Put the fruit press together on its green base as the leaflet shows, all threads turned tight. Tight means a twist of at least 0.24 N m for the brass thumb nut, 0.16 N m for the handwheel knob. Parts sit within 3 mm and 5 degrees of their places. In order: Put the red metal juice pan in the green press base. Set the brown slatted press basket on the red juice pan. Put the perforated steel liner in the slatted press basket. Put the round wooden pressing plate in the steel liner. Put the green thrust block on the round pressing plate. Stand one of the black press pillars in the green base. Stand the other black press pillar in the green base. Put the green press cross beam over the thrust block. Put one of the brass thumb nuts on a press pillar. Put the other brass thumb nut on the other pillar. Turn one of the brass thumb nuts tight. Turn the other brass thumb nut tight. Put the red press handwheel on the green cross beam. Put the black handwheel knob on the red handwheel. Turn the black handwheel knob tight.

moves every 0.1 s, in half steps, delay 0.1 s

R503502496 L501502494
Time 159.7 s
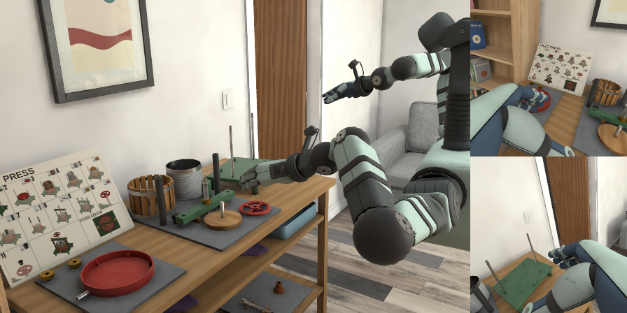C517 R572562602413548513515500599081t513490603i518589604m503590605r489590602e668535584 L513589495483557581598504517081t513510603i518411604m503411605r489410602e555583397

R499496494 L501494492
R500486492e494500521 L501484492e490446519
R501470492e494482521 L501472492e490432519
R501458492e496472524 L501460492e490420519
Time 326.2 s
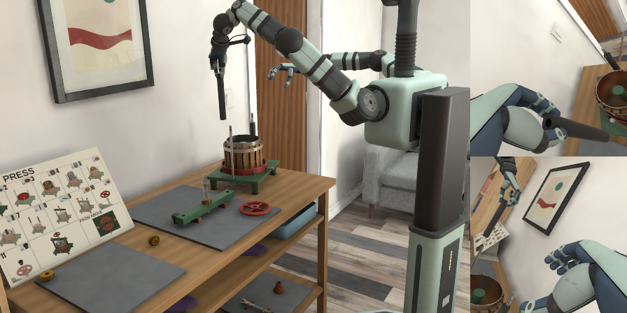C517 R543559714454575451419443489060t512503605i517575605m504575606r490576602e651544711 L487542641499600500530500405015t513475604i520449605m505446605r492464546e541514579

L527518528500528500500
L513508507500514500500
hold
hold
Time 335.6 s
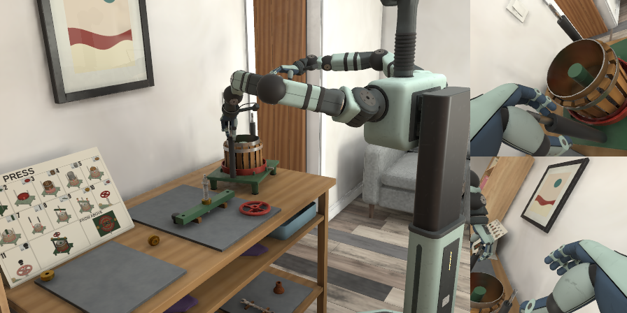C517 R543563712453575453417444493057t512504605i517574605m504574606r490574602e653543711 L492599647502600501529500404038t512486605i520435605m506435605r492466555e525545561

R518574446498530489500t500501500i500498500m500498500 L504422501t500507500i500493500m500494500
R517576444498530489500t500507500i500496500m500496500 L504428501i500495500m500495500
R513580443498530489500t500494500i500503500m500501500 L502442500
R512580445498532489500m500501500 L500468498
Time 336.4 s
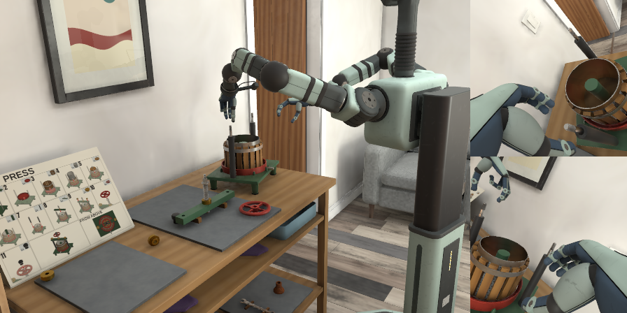C517 R548596690448580471416457533052t513507605i517572606m504572605r490572602e659542713 L492582646502600501529500404052t512493605i520429605m506428605r492466555e528537564

R505512493
hold
R504498501
hold
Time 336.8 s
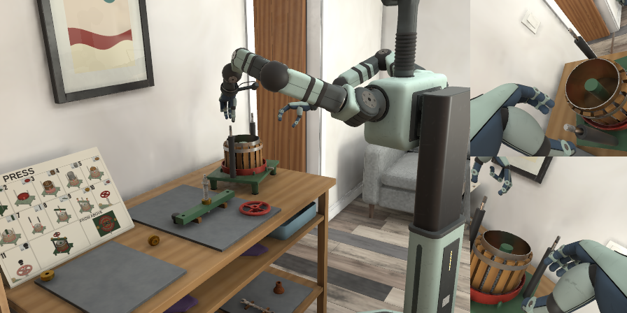C517 R548599688448581473416458536052t513507605i517572606m504572605r490572602e657543713 L492582647502600501529500404052t512493605i520429605m506428605r492466555e528537564

hold
Ri500501500
Rt500496500i501505500m500503500r500494499
Rt500490500i501510500m501509500r500477491
Rt500485499i502515499m501514500r502463471
Rt500486499i502510500m502514500r502470459
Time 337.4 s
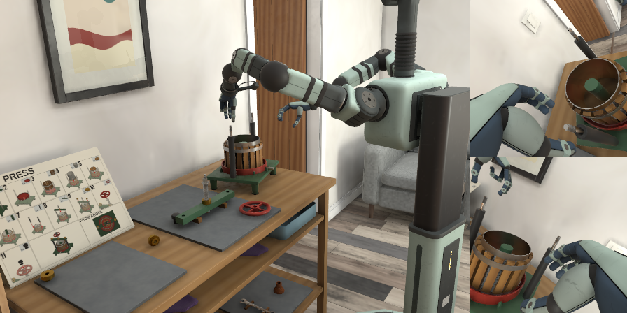C517 R548599688448581473416458536060t513503605i518577606m504575605r489563600e657543713 L492582646502600501529500404052t512493605i520429605m506428605r492466555e528537564

Ri501507499r502486465
hold
Rr500500493
Rr500500498
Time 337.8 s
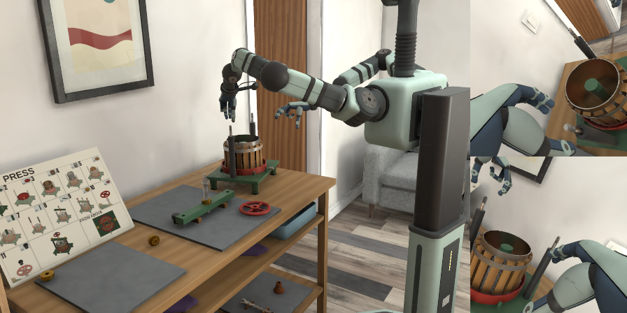C517 R548599688448581473416458536081t513489603i520588605m506589605r492534558e657543713 L492582646502600501529500404052t512493605i520429605m506428605r492466555e528537564

B500503502
B498510507
B496521515
B494533524
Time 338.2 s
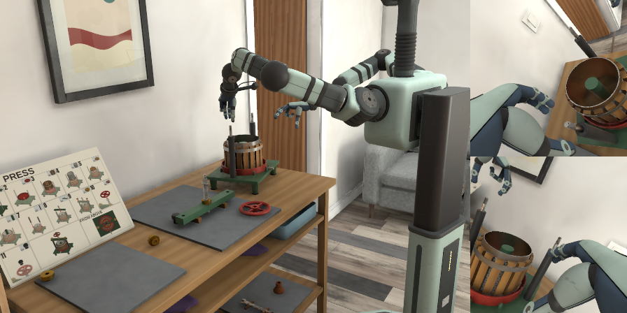C517 R548599688448581473416458535081t513489603i520589604m506589605r492534556e655543712 L491582646501600500529500404052t512493605i520429605m506428605r492466555e527537561

B492542531
B490548536
B489553539
B489554540
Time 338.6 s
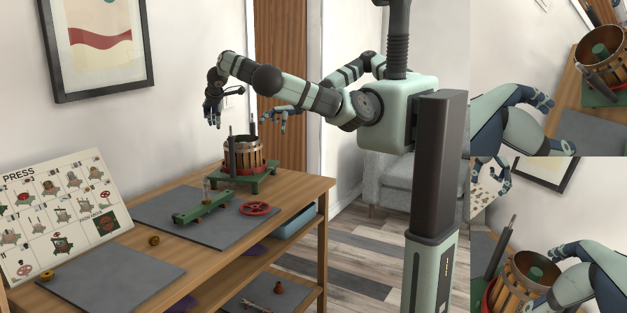C517 R528599664451581468413458527081t513489603i520589604m506589605r492534556e634543699 L476582617502600501538500407052t512493605i520429605m506428605r492466555e520537538

B489553539
B490550537
B492544532
B493535526
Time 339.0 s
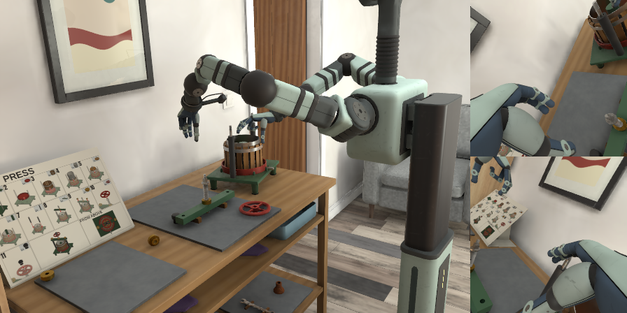C517 R506599631455581463411458517081t513489603i520589604m506589605r492534556e608543679 L460582579502600501548500412052t512493605i520429605m506428605r492466555e513537505

L507496507 B495526519
B497514511
hold
hold
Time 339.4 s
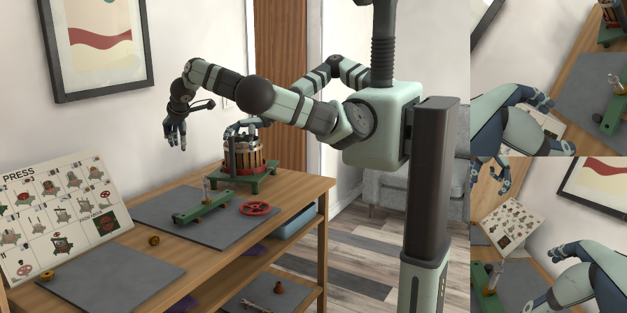C517 R496599613457581460410458512081t513489603i520589604m506589605r492534556e596543668 L453582558502600502554500416052t512493605i520429605m506428605r492466555e511536489

hold
hold
hold
hold
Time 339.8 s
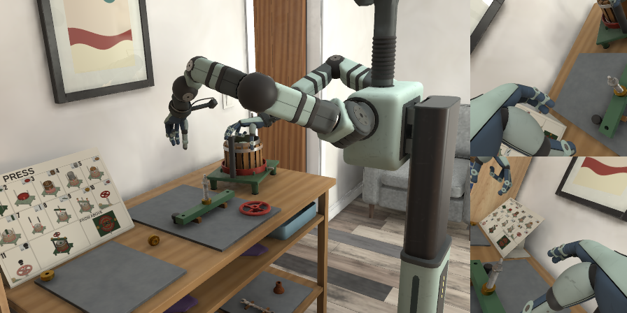C517 R497599615457581460410458512081t513489603i520589604m506589605r492534556e595543668 L454581560501600501553500415052t512493605i520429605m506428605r492466555e511537489

hold
hold
hold
R491524494498510498500t500505502i500494501m500497500 L508528514507496497500
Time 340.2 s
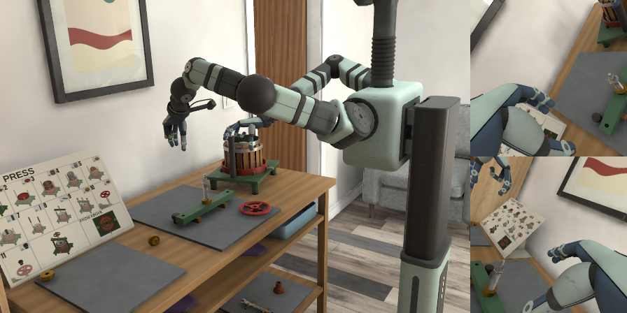C517 R497599614457581460410458512081t513489603i520589604m506589605r492534556e595543667 L454582558502600501554500416052t512493605i520429605m506428605r492466555e511537489

R476552485499520494500t500508502i500490501m500494500 L508562522515490497500
R465572479500526490500t500511501i500489501m500491500 L507584526521486496500
R461574480500530490500t500511500i500490500m500490500 L509588530523486494500
R461578480500532492500t500509499i500495500m500489500 L514592533523484494500
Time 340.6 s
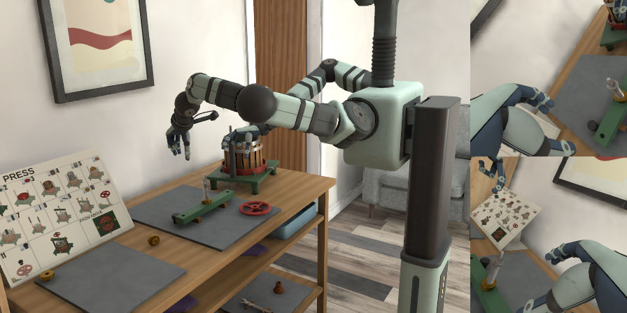C517 R492608612456583464410462523071t513498605i520580605m506583605r492534556e587547663 L455593563503599510559506419052t512493605i520429605m506428605r492466555e510544486

R465578483498532491500t500502500i500496500m500495500e439560448 L518592536523484494500
R466576483498530491500t500503500i500497500m500495500e441568444 L518590536523486494500
R466576483500530492500t500508500i500496500r500500499e451570438 L516592536525486495500
R468568484500528492500t500501500i500499500m500499500r500500499 L512594535525484495500
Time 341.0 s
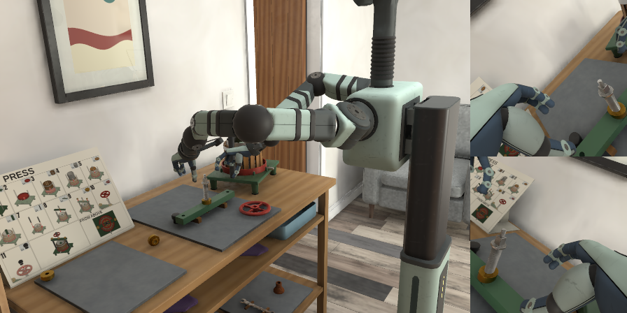C517 R483625608455585473416469544056t513505605i520573605m506574605r492534556e574558652 L457613572506596527568516428052t512493605i520429605m506428605r492466555e508554484

R472556485500522492500t500503500i500498500m500497500 L512592533523484494500
R485532491499512496500t500498500i501500500m500499500r500500501 L512582531521486496500
Rr500500501 L513566527517490497500
Ri500501500m500501500 L511536516510494500500
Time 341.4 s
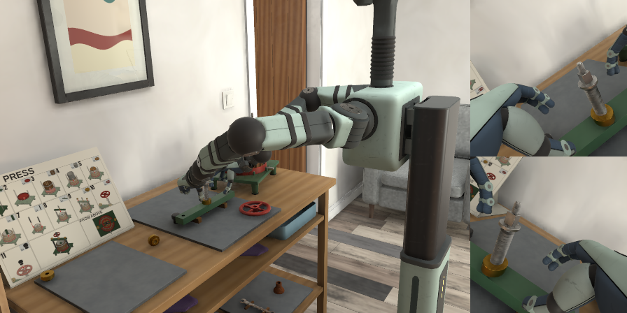C517 R477638605456587479422474557050t513509605i520571605m506571605r492534555e567569641 L458632579507590544576524439052t512493605i520429605m506428605r492466555e504562489

hold
R504498499502500500500 L502500500
hold
hold
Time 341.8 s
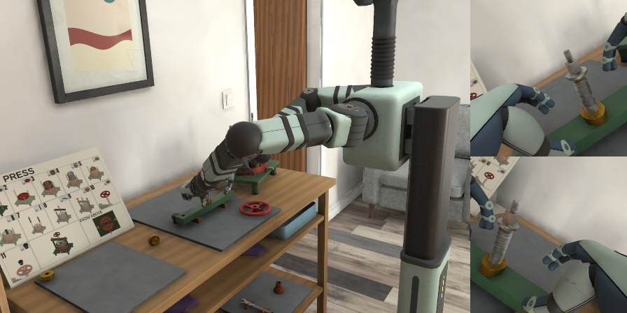C517 R477638606456587479422474557051t513508605i520571605m506572605r492534556e567569641 L459637582506588548578526443052t512493605i520429605m506428605r492466555e503564491

hold
R504498503
R503496505
hold
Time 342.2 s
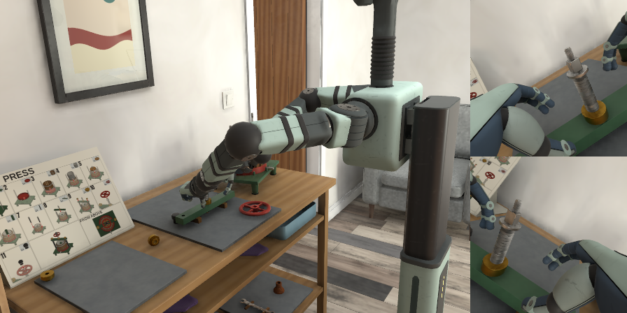C517 R477638605456588480422474557051t513508605i520572605m506572605r492534556e567569640 L459637582506588548578526443052t512493605i520429605m506428605r492466555e503565491

R502498502
hold
hold
hold
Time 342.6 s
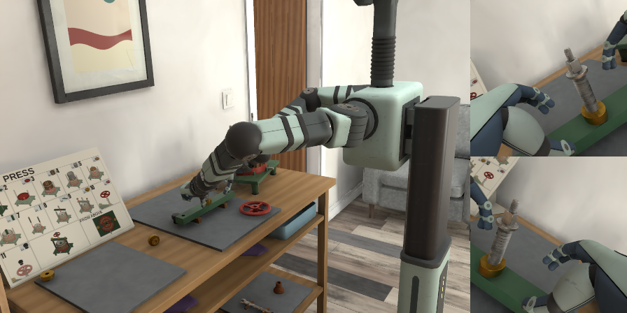C517 R477638606456587480422474557051t513508605i520572605m506572605r492534556e567569641 L459637582506588548578526443052t512493605i520429605m506428605r492466555e503565491

R502514490500502500500 L499514496
R499532482 L496530491500502500500
R501540484 L498540491
R501536494 L501536496
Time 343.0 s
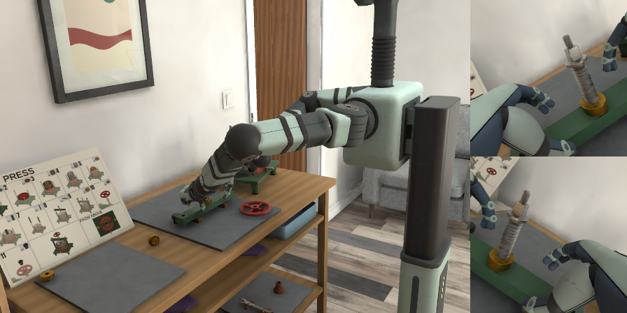C517 R476642604456588480423474558051t513508605i520572605m506572605r492534556e566572638 L458642580506588548577526442052t512493605i520429605m506428605r492466555e502566492

R504522501 L504520501
hold
hold
Rt500501500i500498500m500498500 Lt500499500i500502500m500502500
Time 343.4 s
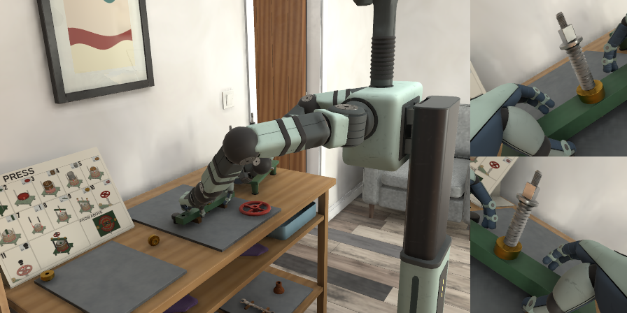C517 R476647603456588480423474558051t513508605i520572605m506572605r492534556e565575636 L458646580507588548577526442052t512493605i520429605m506428605r492466555e501568494

Rt500504500i500495500m500495500 Lt500496500i500505500m500505500
Rm500495500 L502498500i500505500
Rt500504500i500495500m500495500 Li500505500m500505500
Rt500504500i500495500m500495500 Lt500496500i500505500m500505500
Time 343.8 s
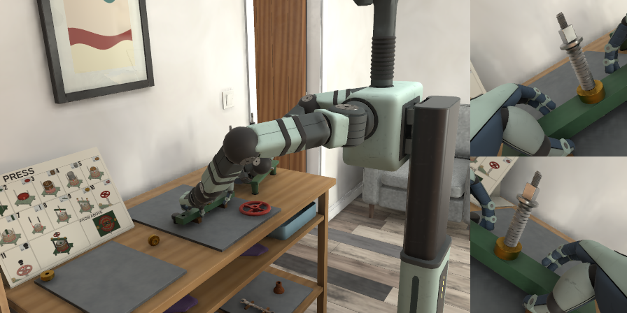C517 R476646603456588480423474558044t513511605i520567605m506567606r492534556e565575636 L458646580506588548577526442045t513490605i520433605m506433605r492466555e501568494

Rt500504500i500495500m500495500 L504498501i500505500m500505500
Rt500504500i500501500m500494500 Lt500496500i500505500m500505500
Rt500504500i500501500m500500499 Lt500495500i499500500m500505500
R504498499t500505500 Li500499500m500505500
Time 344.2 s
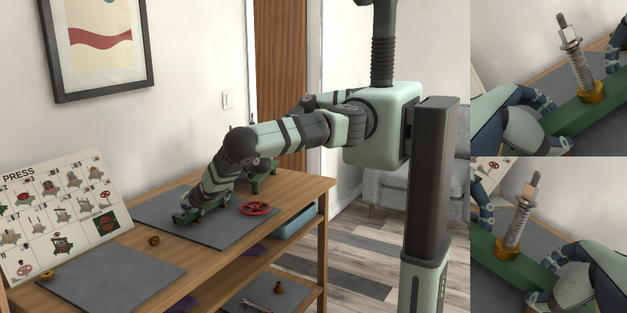C517 R476646604456588480423474558036t513515605i520565606m506563606r492534556e565575636 L458646581506588548577526442036t513487605i520437605m506438605r492466555e501568494

Rt500505500 Lt500499500i500501500m500501500
Rt500501500i500499500m500499500 Lt501488498i500508499m499506498r500500499
Rt501511498i499493499m499492499r500500499 Lt502477493i499513497m499512495r500500498
Rt502522493i499487498m499487497r500500497 Lt502469490i498517496m499516494r500500497
Rt503530489i499484497m499484495 Lt502471490
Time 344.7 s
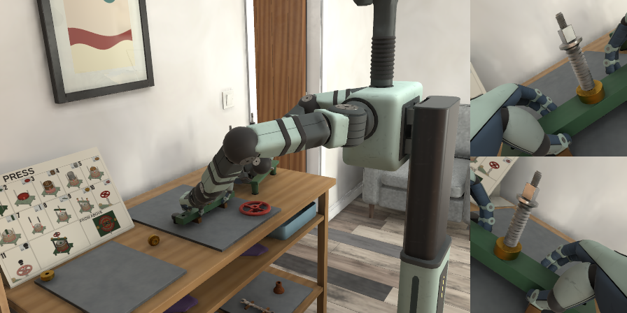C517 R476646603456588480423474558033t513518605i520565605m505563605r492534555e565575636 L458646580506588548577526442032t513483604i520438605m505439605r492466554e501568494

Lt502470490i498518496m500517494r500500498
Rt502530489i499483496m500483494r500500498 Lr500500498
Rr500500498 Lr500500498
Ri498483496r500500498
Lr500500498
Rr500500498
hold
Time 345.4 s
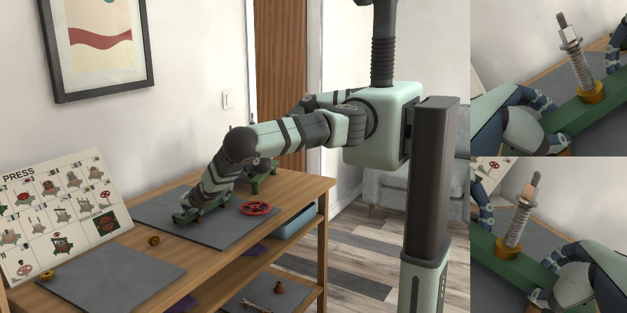C517 R476646603456588480423474558031t513519605i520564605m506562605r492534550e565575636 L458646580507588548577526442031t513483605i520439606m506440605r492466549e501568494

Lr500499499
R504498499r500501498
hold
Lr500499499
hold
Rr500501499
R502490498 L504490501
R502476498 L504476501
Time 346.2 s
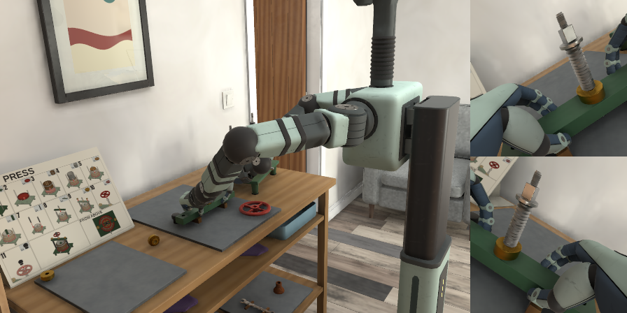C517 R476646603456588480423474558031t513519605i520564605m506562605r492535547e565575636 L458646580507588548577526442031t513483605i520439606m506440605r492465547e501568494

R502462498 L502462500e507492485
R504454501 L502454502
R506460501 L506462501
R506476501 L506474501
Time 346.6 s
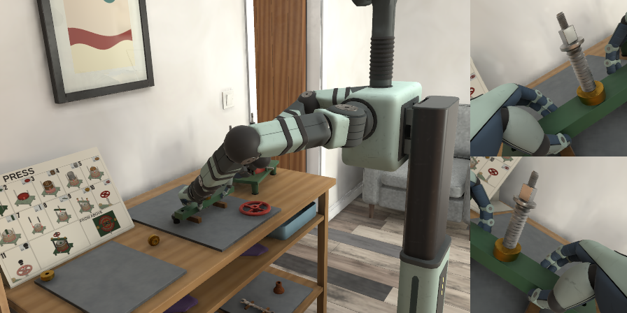C517 R476640603456588480423474558031t512519605i520563605m505562605r492536547e565572637 L458640580507588548577526442031t512484605i520440606m506441605r492465547e503566491

hold
hold
hold
R510462502 L508462501
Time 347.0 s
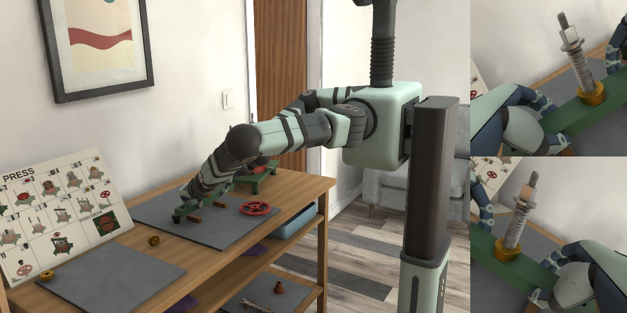C517 R476639603456588480423474558031t512519605i520563605m505562605r492536547e566570638 L458638580507588548577526442031t512484605i520440606m506441605r492465547e503565490

R516430503 L514428503
R525410509t504531488m499485495r500501500 L523408506
R535406511500498500500e518456534 L535408509500498500500
R536406513500496500500 L537406511t504468489i499515496m499515494r499499499
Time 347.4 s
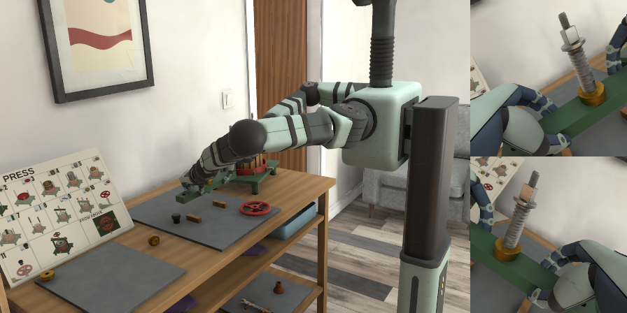C517 R479626604456588480423474558031t512519605i520563605m505562605r492536547e567564642 L461625581506588548577526442031t512484605i520440606m506441605r492465547e505562486

R534408515 L536408513500498500500
R534408515500498500500 L536408513500498500500
R534408513500498500500 L537406511500498500500
R537408511498498500500 L537406511500498500500
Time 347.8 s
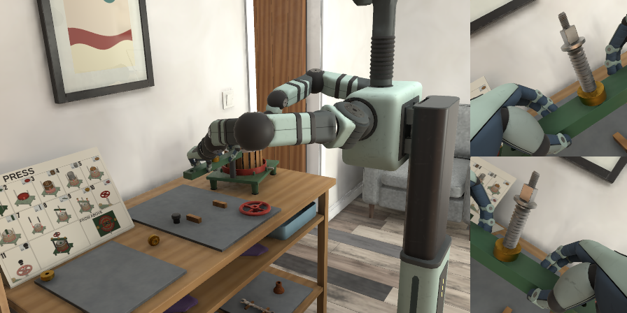C517 R486607607456588479421474556031t512519605i519563605m505562605r492537547e573553649 L468606584506588548578526444031t513484605i520440606m505441605r491464546e509556482

R538408515498498500500 L540408516500498500500
R540412524500496500500e538460527 L542412524500496500500
R542416534500496500500 L545414533
R544428549498494500500 L548426548500496500500e489448547
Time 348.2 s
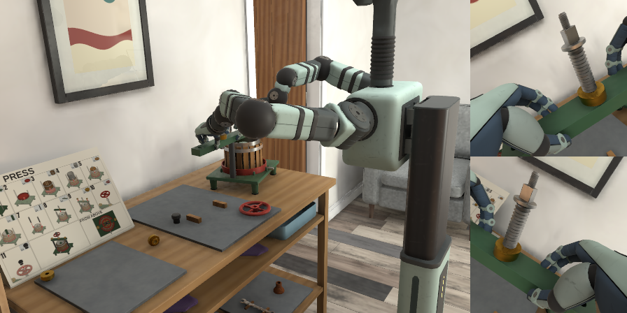C517 R494589611457588478420475555031t512519605i519563605m505561605r492537547e580542654 L476588587505588548580525446031t512484605i520440606m505441605r491464546e510549482

R545440562498494500500 L550438560500494500500
R545456572500492500500 L552456571500494500500
R544468580500492498500 L552466579500494500500
R541482583498492498500 L549480583500492500500
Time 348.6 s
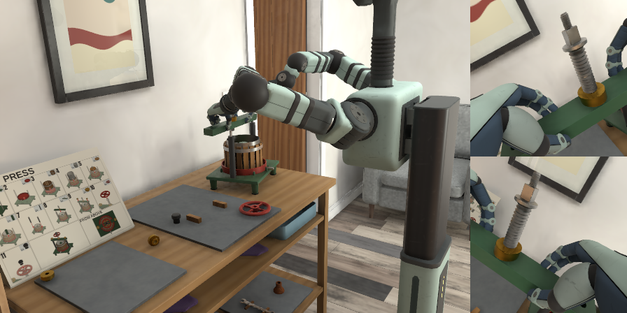C517 R502578625458588476418475551031t512519605i519563605m504561605r492537547e594538664 L486577600503588547582525449031t512484605i520440606m505441605r491464546e508537494

R539490585498492500500e570532548 L547488584500492500500
R535498584500492500500 L543496584500494500500
R533498586500492500500 L540498587500494500500
R524502588498492500500 L534498588502494498500
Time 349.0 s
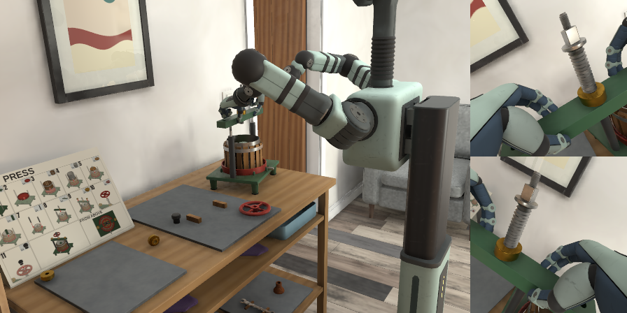C517 R509577644460588473415476547031t512519605i519563605m504561605r492537547e610543674 L494576618501589547585524453031t512484605i520440606m505441605r491464546e509525516

R518504589498492500500 L528502589502494498500e514494610
R510506587498492498500 L518506589500494500500
R502508586500492498500 L508510589500494500500
R492512584500492500500 L500512587500494500500t506468488i498515495
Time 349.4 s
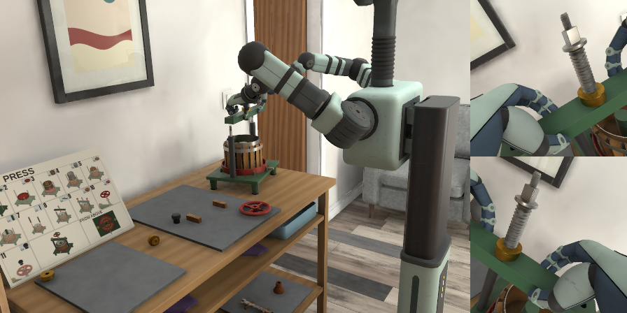C517 R513578665463588470412477542031t512519605i519563605m504561605r492537547e621548679 L499578638499589546588523458031t512484605i520440606m505441605r491464546e512522539

R486514583500494500500 L494512584502494500500
R483514578500494500500e470518498 L489512579502494500500
R481512566500494500500 L485512568
R487506536 L490506541
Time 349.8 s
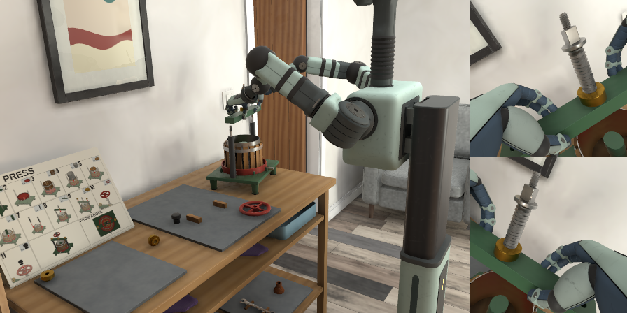C517 R510582684464588469411477539031t512519605i519563605m504561605r492537547e620551680 L497581657498589546590522462031t512484605i520440605m505441605r491464546e518526558

hold
hold
R501492484
L499492494502498500500
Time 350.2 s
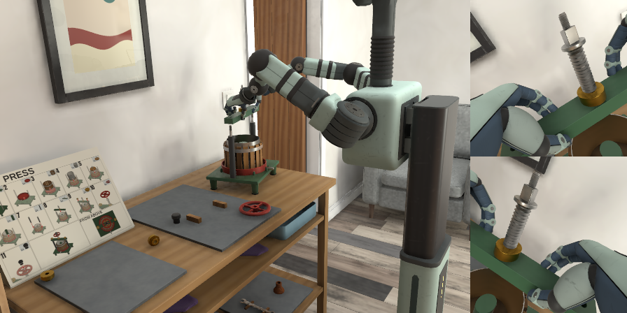C517 R509583688464588469411477538031t512519605i519563605m504561605r492537547e617552679 L496582660498589546590522462031t512484605i520440605m505441605r491464546e520528563

R494498489498496498500 L495496493500496498500
R488500486499494496500 L494498489500496498500
R491496484501496496500 L494498489500496498500
R497494485
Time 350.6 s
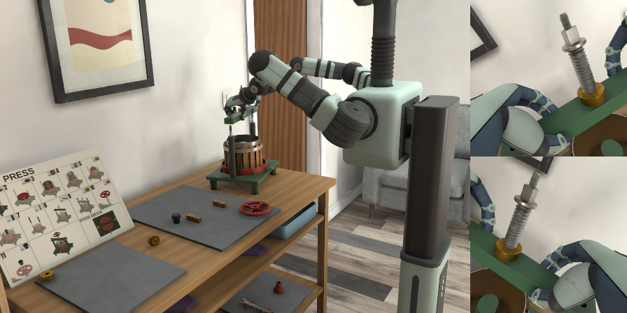C517 R508583687466588468409478536031t512519605i519563605m504561605r492537547e615551679 L496583659498589546591521464031t512484605i520440605m505441605r491464546e520528563

hold
hold
R501500492 L501496496
R499504494 L500502498
